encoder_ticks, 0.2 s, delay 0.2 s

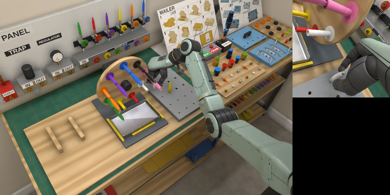R joints 97 53 60 33 -87 -50, 117 -746 884, 5 -4 -100, 76 -65 6, 10, tips 19 36 149, 21 77 150, 8 52 90, -14 48 79. Torso joints 513. Base. Camera 517 27 1732, -28 -61 -74, -92 39 3
3149,2648,2725,2421,1054,1476,10,19,36,149,21,77,150,8,52,90,-14,48,79,513,0,0,2048

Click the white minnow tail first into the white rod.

3149,2640,2723,2422,1064,1469,0,19,42,149,22,68,150,8,52,89,-14,48,80,513,0,0,2048
